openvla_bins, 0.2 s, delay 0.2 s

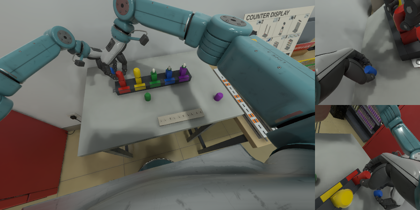R -164 -131 452, 2 49 87, -86 46 -24, 21, tips 15 28 124, 25 64 125, 6 64 125. L -253 -185 565, 0 50 87, -72 61 -35, 21, tips 15 -29 124, 24 -66 125, 5 -66 125. Base. Camera 422, 0 -50 -87

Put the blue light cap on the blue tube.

128 128 128 128 159 182 17 128 128 128 128 128 128 128 128 128 128 128 128 128 128 128 18 128 128 128 128 128 128 128 128 128 128 128 128
